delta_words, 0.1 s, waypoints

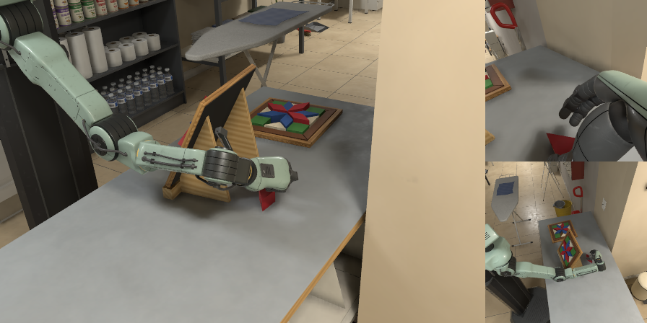R 26 685 1123, -8 71 70, 99 0 11, 55, tips 20 19 149, 31 93 150, 8 93 150, -14 49 79. Base. Camera 755, -3 49 87, 100 5 0

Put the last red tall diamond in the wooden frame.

R right 1 down 2 near 1 tipnear 1 cw 1 open 1t500499500i500500500r500500499 B500500500
